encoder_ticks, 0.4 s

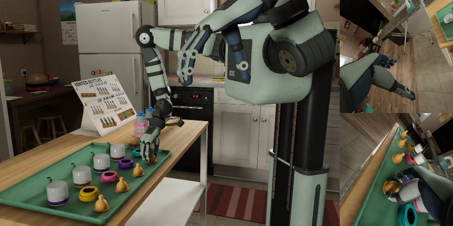R joints 106 23 -15 124 -48 29 -83, 359 -226 24, 0 0 -100, 80 61 0, 26, tips 13 21 104, 20 59 105, 5 59 105, -9 34 54. L joints 153 -8 -77 119 -69 -18 -22, 387 408 395, 0 0 -100, -100 0 0, 81, tips 13 10 103, 18 -89 104, 3 -90 105, -11 -90 102. Torso joints 791. Base. Camera 571 820 442, -26 -94 -23, -96 27 -1
3255,2311,1877,3461,1501,2383,1103,26,13,21,104,20,59,105,5,59,105,-9,34,54,3788,1961,1175,3402,1262,1845,1803,81,13,10,103,18,-89,104,3,-90,105,-11,-90,102,791,0,0,2048

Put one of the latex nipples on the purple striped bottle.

3370,2396,1736,3540,1454,2323,1046,20,13,23,104,20,56,105,5,56,104,-8,34,51,3789,1960,1174,3403,1262,1844,1802,81,13,10,103,18,-89,104,3,-90,105,-11,-90,102,791,0,0,2048
